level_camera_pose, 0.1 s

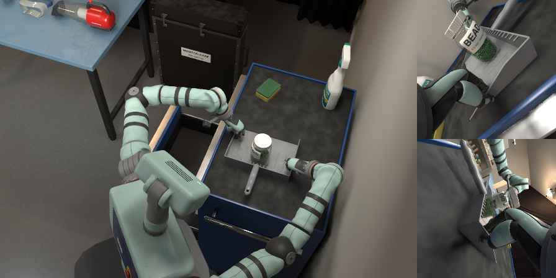R 310 1283 754, 1 91 41, -83 -22 51, 0, tips 10 33 104, 18 40 105, 1 45 105. L 111 1304 910, -3 100 7, -95 -5 31, 0, tips 12 -35 104, 16 -44 104, 4 -45 105. Camera 2280, 1 82 57, 100 -1 0
R577821439501591541417478551000t500500500i500500500m500500500 L528826478497600507405495531000t500500500i500500500m500500500

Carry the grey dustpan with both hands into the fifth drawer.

R577820438501591541417478551001t508528485i497482490m503489494 L528826477t504472484i500517491m500510494
